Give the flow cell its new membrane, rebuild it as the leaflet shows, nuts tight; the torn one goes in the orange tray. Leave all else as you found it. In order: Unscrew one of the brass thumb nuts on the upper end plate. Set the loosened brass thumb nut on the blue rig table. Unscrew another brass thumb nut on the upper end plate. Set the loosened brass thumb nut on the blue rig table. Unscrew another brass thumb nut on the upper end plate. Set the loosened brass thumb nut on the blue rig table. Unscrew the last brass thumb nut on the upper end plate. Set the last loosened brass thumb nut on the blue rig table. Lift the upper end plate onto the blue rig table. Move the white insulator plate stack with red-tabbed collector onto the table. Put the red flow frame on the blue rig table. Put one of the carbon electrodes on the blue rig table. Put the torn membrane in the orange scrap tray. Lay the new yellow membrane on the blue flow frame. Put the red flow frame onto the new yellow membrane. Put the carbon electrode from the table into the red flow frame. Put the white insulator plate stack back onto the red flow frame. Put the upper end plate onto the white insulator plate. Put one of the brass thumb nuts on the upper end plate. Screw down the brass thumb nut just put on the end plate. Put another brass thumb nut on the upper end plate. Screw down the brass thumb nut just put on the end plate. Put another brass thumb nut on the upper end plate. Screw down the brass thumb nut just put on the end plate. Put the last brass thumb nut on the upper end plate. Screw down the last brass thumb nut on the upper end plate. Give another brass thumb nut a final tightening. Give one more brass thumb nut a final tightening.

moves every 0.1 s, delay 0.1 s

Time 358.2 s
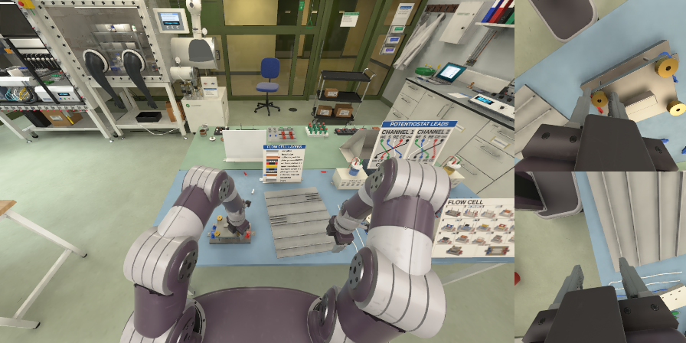C544 R578678325500600500498500600065e566557297 L480697343500600500430500571025e471577314

L499499500500558500500
L499499500500558500494
L499499500500558500500
L499499500500558501500
L499499500500557501500
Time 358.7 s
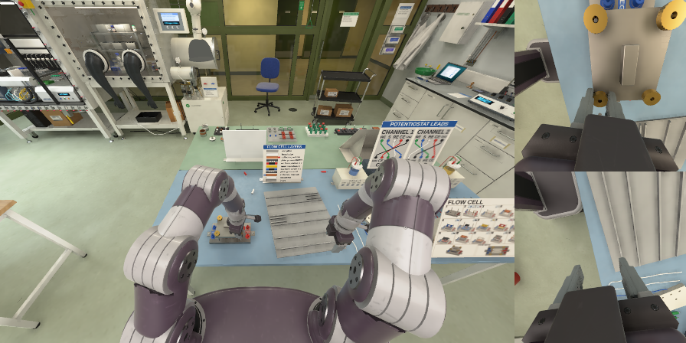C544 R578678325500600500498500600065e566557297 L480697343500600500533500595024e471577314

L499499499500557500500
L499499499500557500500
L499499499500557500500
L499499499500557500500
L499499499500558501500
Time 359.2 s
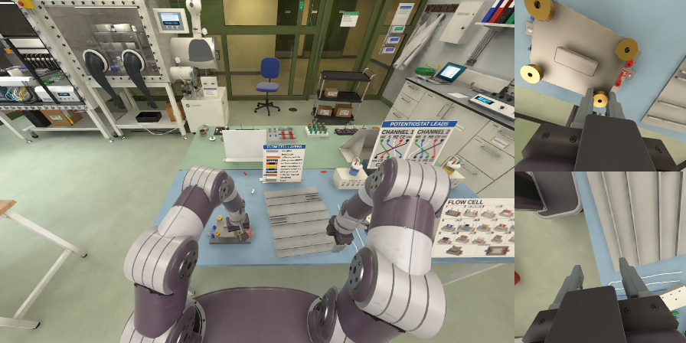C544 R578678325500600500498500600065e566557296 L480697343500600500599500513024e471577314

L499499499501558501500
L499499499501558500500
L499499499500558501500
L499499500500558501500
L499499500501558500500
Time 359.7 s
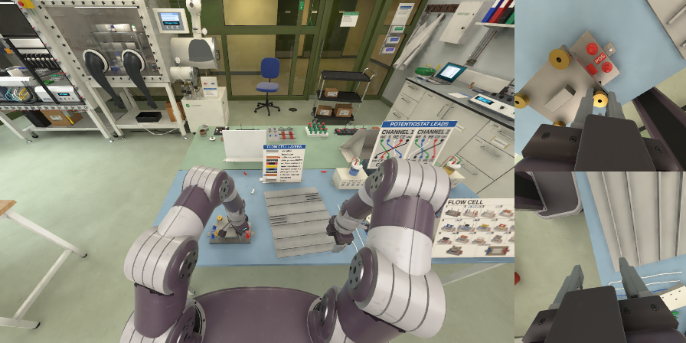C544 R578678325500600500498500600065e566557296 L480697343500600500556500417024e471577314

L499499500501557500500
L499499500501557500500
L499499500501558500500
L499499500501559500500
L499499500501558500500
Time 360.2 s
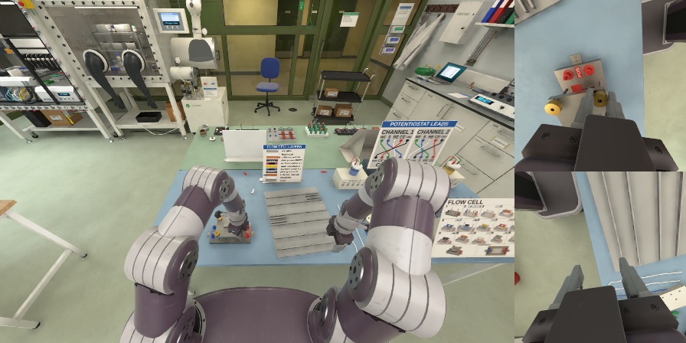C544 R578678325500600500498500600065e566557297 L480697343500600500450500413024e471577314

L499499500501550500510
L499499500501508500508
L499499500501465500500
L499500499500446500500
L499500498500442500500
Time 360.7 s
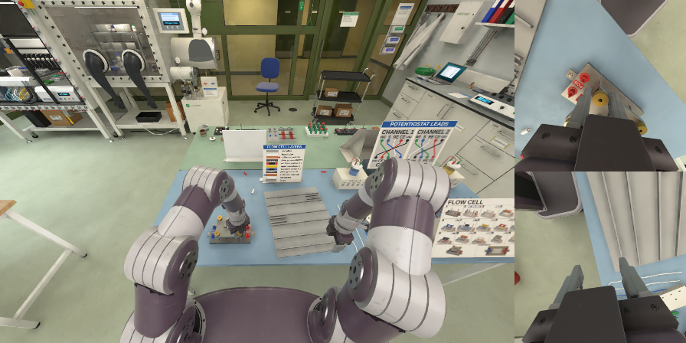C544 R578678325500600500498500600065e566557296 L480697344500600500422500438032e471577314

L499499499500441500500
L499499499500442500500
L499499499500442499500
L500499499500443499500
L499499499500442500500
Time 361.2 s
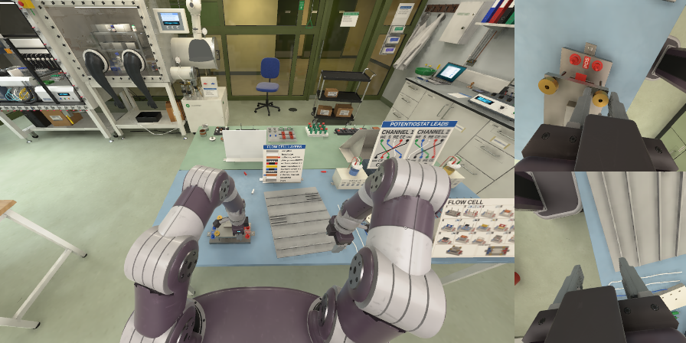C544 R578678325500600500498500600065e566557296 L480697343500600500522500402032e471577314

L499500499500442500500
L500500499500443500500
L500499499500443499500
L499499499500443499500
L499499499500442500500
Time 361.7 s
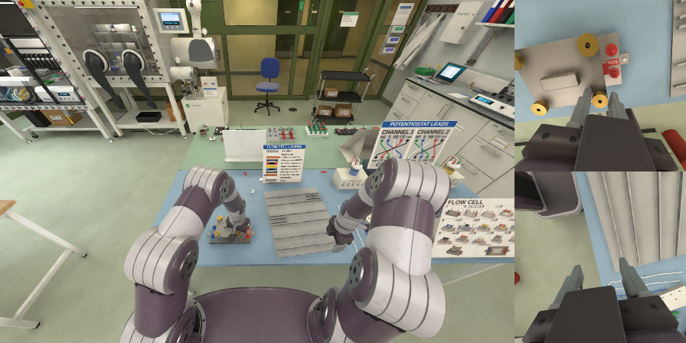C544 R578678325500600500498500600065e566557296 L480698343500600500597500476032e471577314

L499499499500441500500
L500499499500442499500
L500499499500442499500
L499499499500443500500
L499500499500442500500
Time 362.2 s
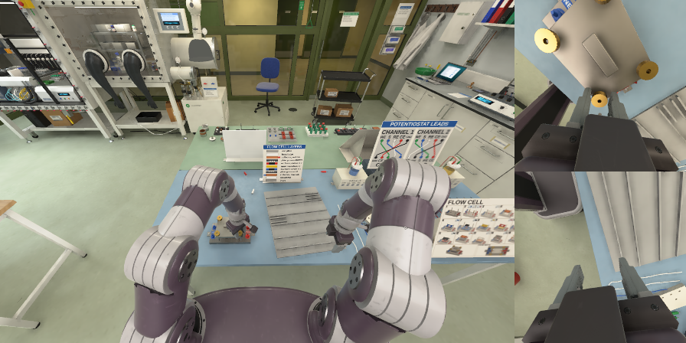C544 R578678325500600500498500600065e566557296 L480697344500600500565500576032e471577314

L499500499500442499500
L499499499501442499500
L499499499500442500500
L500499499500443500500
L500499499500447500500
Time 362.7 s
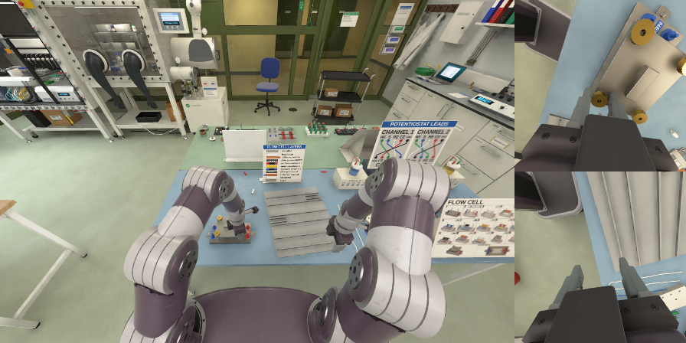C544 R578678325500600500498500600065e566557297 L480698343500600500459501591032e471577314

L500499499500467500500
L499499499
L499499499501499500500
hold
hold
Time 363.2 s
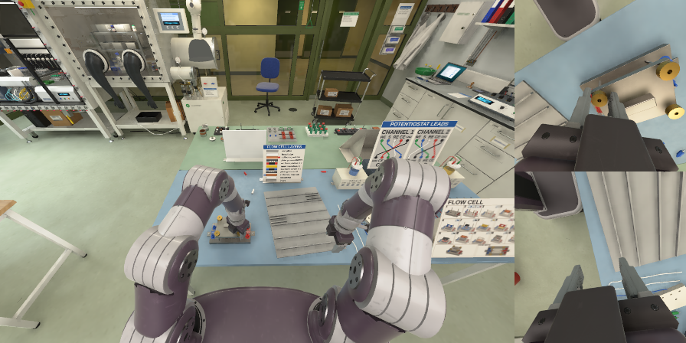C544 R578678325500600500498500600065e566557296 L480697343500600500420500559032e471577314

L499500499500523500467
L499500499500546500500
L499499500500552500500
L499499500500553500500
L499499500500553500500
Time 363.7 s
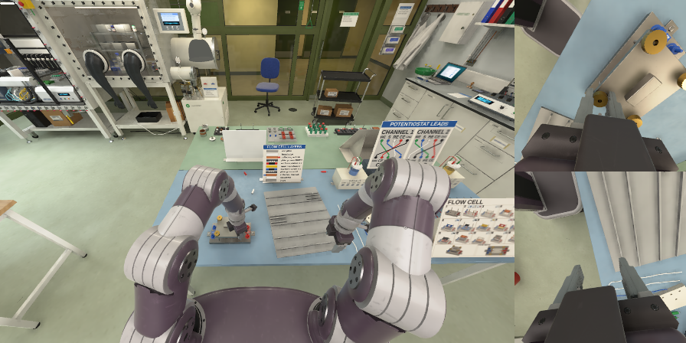C544 R578678325500600500498500600065e566557297 L480698343500600500462500593024e471577315

L499499500500553501500
L499499500501553501500
L499499499500553500500
L499499499500552500500
L499499499500552500500
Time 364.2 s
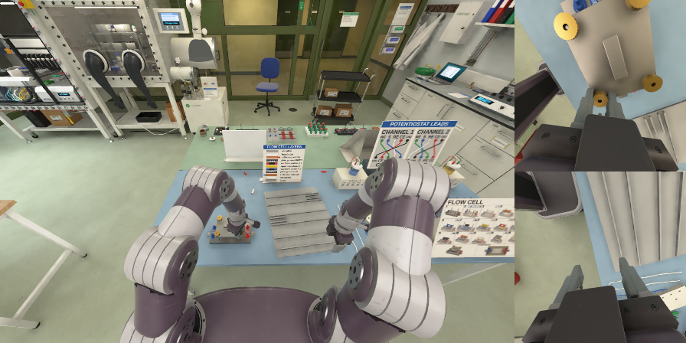C544 R578678325500600500498500600065e566557297 L480698343500600500560500580024e471577314

L499499499500553500500
L499499499500554500500
L499499499500553500500
L499499499501552500500
L499499499501553500500
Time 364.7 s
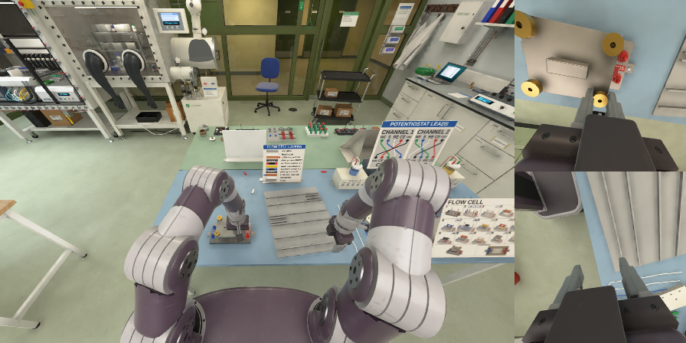C544 R578678325500600500498500600065e566557296 L480698343500600500600500492024e471577314

L499499499500554501500
L499499499500553501500
L498499499501553501500
L498499499501553501500
L498499500501552501500
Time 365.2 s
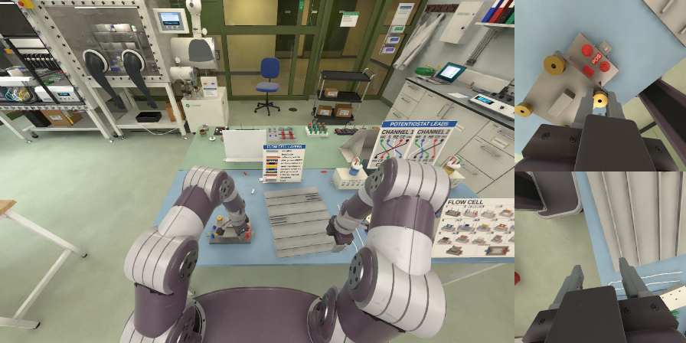C544 R578678325500600500498500600065e566557296 L480698343500600500544500410024e471577314

L498499500501553500500
L498499500501554500500
L498499500501553500500
L499499500501550500500
L499499500501538500500
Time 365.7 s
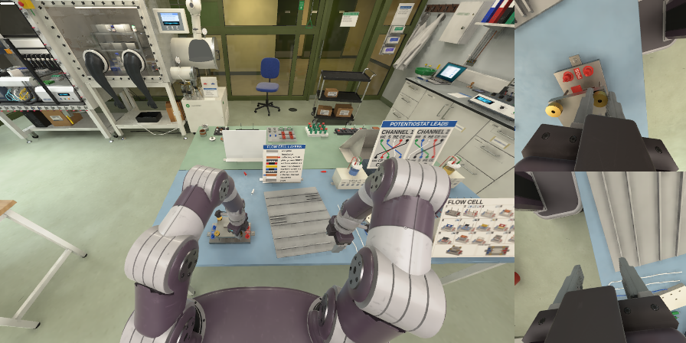C544 R578678325500600500498500600065e565557297 L480698343500600499448500415024e470577315

L499499500501525500500
L499499500501520500500
L499499500501518500500
L499499500501518500500
L499499500501518500500
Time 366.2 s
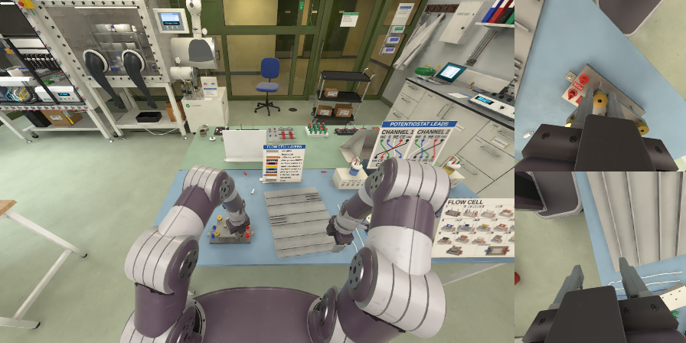C544 R578678325500600500498500600065e566557297 L480698343500600499412500453024e471577315

L499499500501518500500
L499499500501518500500
L499499500501518500500
L499499500501518500500
L499499500501518500500
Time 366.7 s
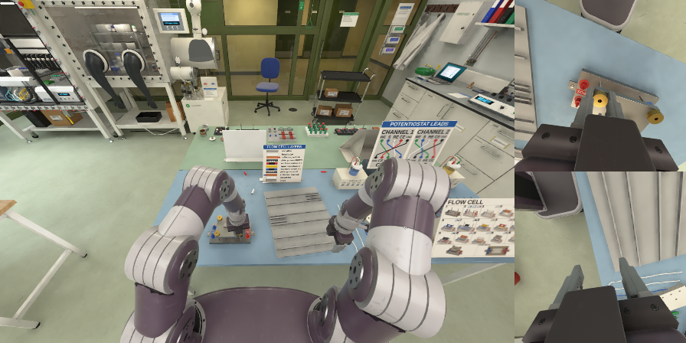C544 R578678325500600500498500600065e566557297 L480698343500600499401500485024e471577315

L499499500501516500500
L499499500501510500500
hold
hold
L499499500500476500510
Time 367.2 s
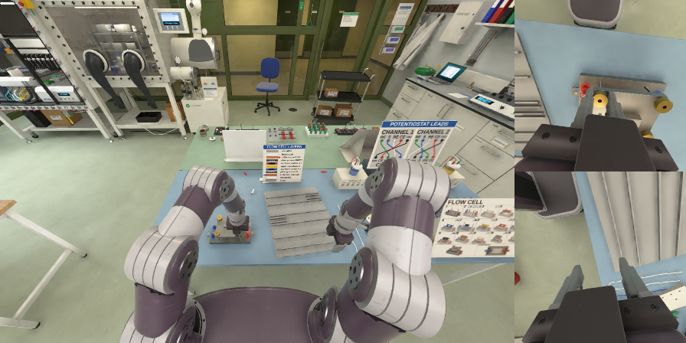C544 R578678325500600500498500600065e566557297 L480698343500600500400500507024e471577315

L499499500500452500508
L499500499501444500500
L499500499501443500500
L499499499500443499500
L499499498500443499500
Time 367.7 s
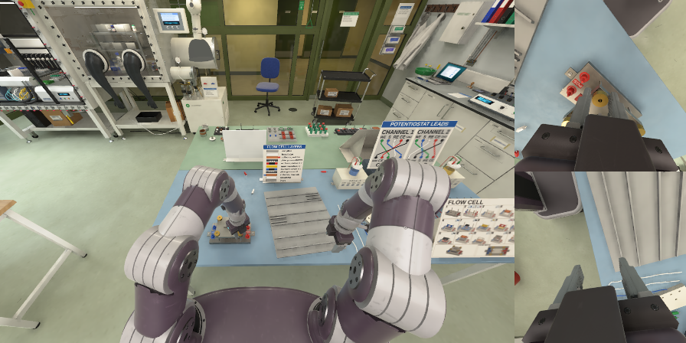C544 R578678325500600500498500600065e566557296 L480698343500600500425500434032e471577314

L499499498500444500500
L500499499500443500500
L500499500500443499500
L499499499500444499500
L499499499500443500500
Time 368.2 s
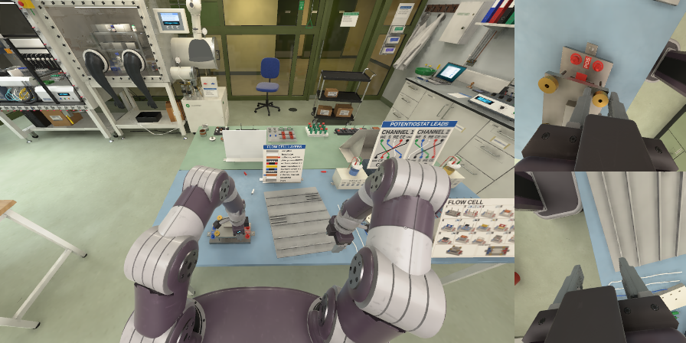C544 R578678325500600500498500600065e566557297 L480698343500600501524501403032e471577314

L499500499499443500500
L500500499500443499500
L500499499500443499500
L499499499500444499500
L499499499500447500500
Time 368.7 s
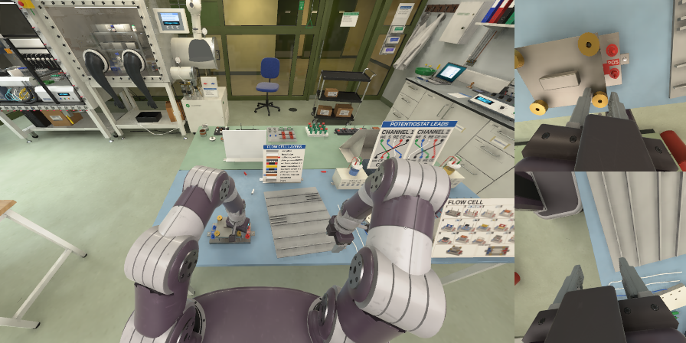C544 R578678325500600500498500600065e566557296 L480698343500600500597500477032e471577314

L499499499500468500500
L499499499500489500500
hold
hold
L500500499500522500467
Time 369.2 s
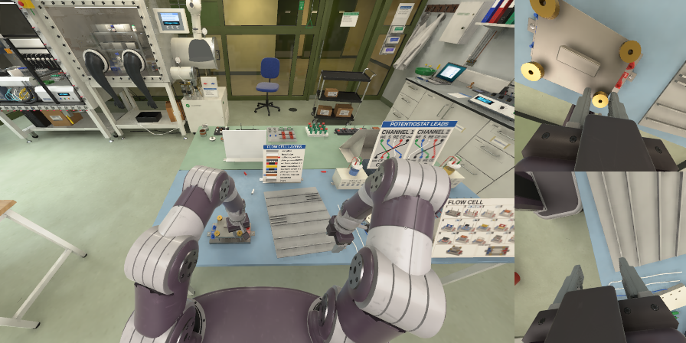C544 R578678325500600500498500600065e566557296 L480698343499600500596501528032e471577314

L500500499500544500500
L499499499500551500500
L499499499500548500500
L499499499500537500500
L499499499500525500500
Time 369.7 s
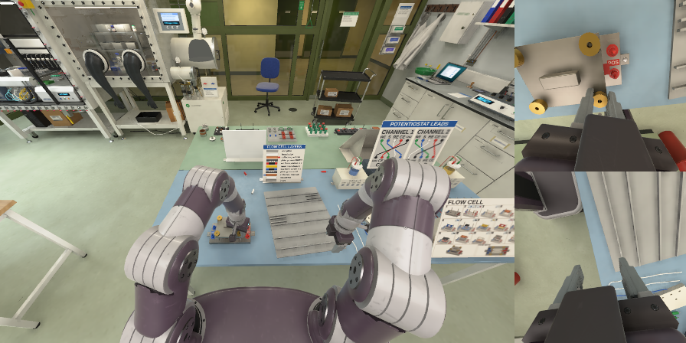C544 R578678325500600500498500600065e566557296 L480698343500600500592500460024e471577314

L498499499500518500500
L498499499500517500500
L498499499500518500500
L498499499500518500500
L499499499500497500500
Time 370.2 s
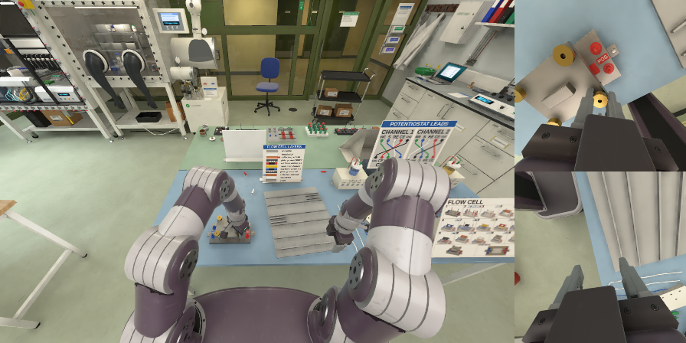C544 R578678325500600500498500600065e565557297 L480698343500600500570500428024e471577314

hold
hold
hold
hold
L499499499501522500500
L499499499501545500500
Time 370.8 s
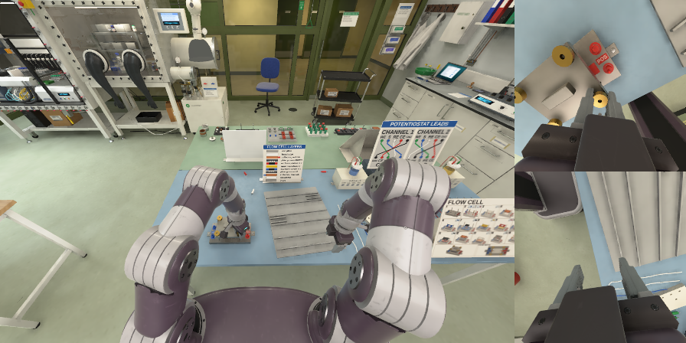C544 R578678325500600500498500600065e566557296 L480698343500600500571500430024e471577314

L499499499501554500500
L498499499501554500500
L498499500501554501500
L499499500501552501500
L500499500500532500500
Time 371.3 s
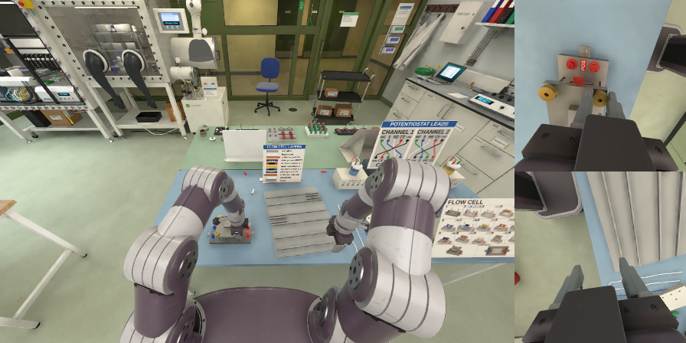C544 R578678325500600500498500600065e566557297 L480698343500600500485500401025e471577314

L500499499500511500500
hold
hold
L499499500500502500511
hold
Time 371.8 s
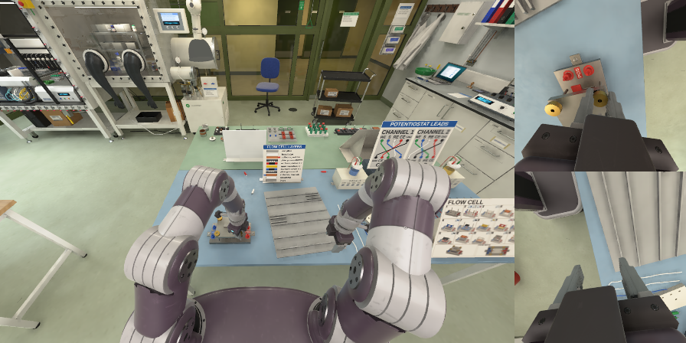C544 R578678325500600500498500600065e566557297 L480698343500600500459500409024e471577314

hold
hold
hold
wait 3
L500494499501482500500
L500490499501465500500
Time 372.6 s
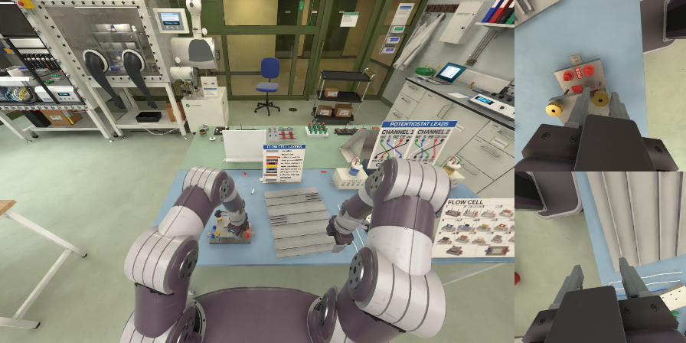C544 R578678325500600500498500600065e566557296 L480698344500600500457500410035e471577314

L499489499500460500500
L498488499500460499500
L495485502500464499500
L492484505500467500500
L489489507500460500500
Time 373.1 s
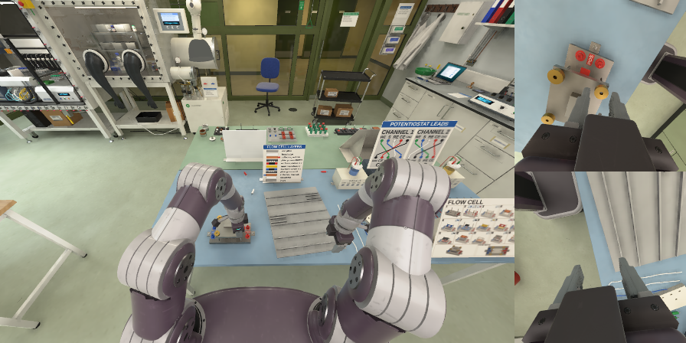C544 R578678325500600500498500600065e566557297 L479691344500600501526501403035e469572312

L487495507499453500500
L487498509499449500500
L486500509500448500503
L486500509501449500500
L486499509501449500500
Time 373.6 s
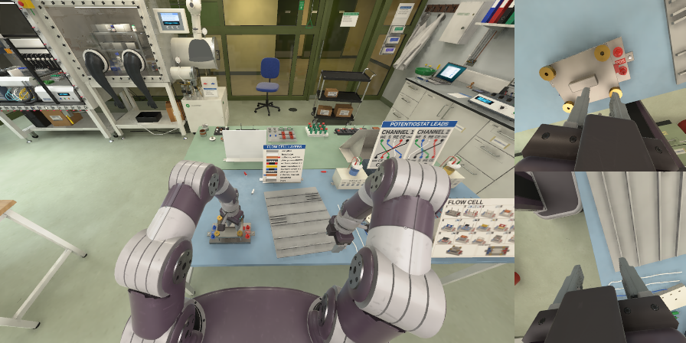C544 R578678325500600500498500600065e566557296 L473689349499600500591500460038e465572313

L486499509500449500500
L486500509500448499500
L486500509501448499500
L486499509500449500500
L486499509500449500500
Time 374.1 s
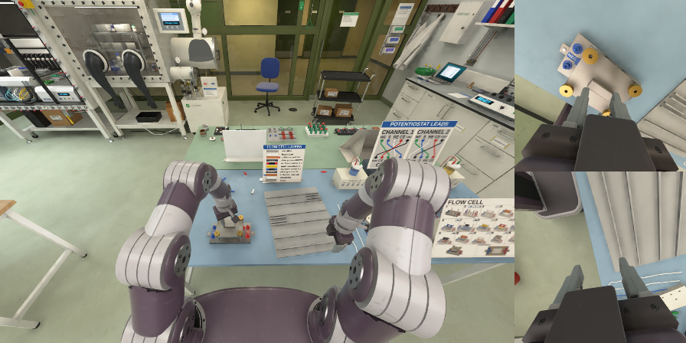C544 R578678325500600500498500600065e566557296 L465689354500600500584500555038e460574316

L487499509500449500500
L487499509500448500500
L487500509501448500500
L486500509501448500500
L488501508500451500500
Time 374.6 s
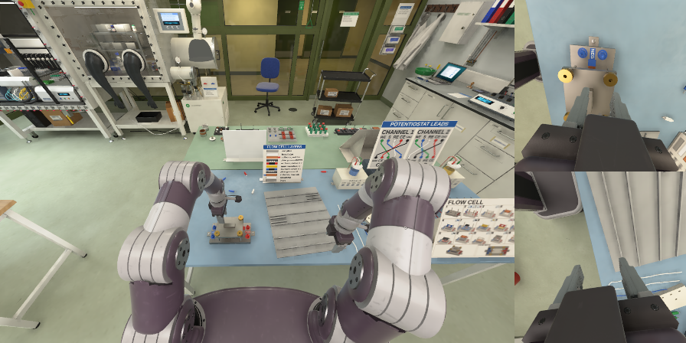C544 R578678324500600500498500600065e566557296 L458689360500600499499501600038e456576318

L489507507500458500500
L491513505501467500500
L495513503501468500500
L498510501500466500500
L500508499500465500500
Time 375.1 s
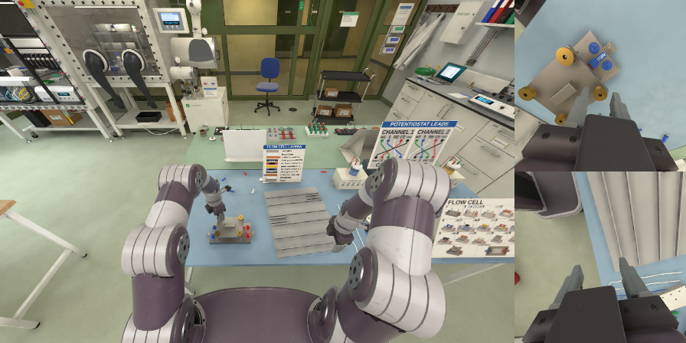C544 R578678324500600500498500600065e566557296 L453694364501600499429501571038e453581321

L500507499501468501500
L500504499501481501500
L500501499500494500500
hold
L499499499
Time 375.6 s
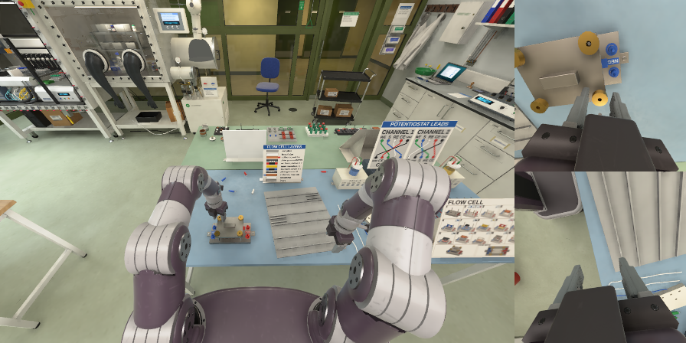C544 R578678324500600500498500600065e566557296 L453697364500600499406500533038e453584323

L499499499501504500461
L500499499501522500500
L499499499500543500500
L499499499500552500500
L499499499500551500500
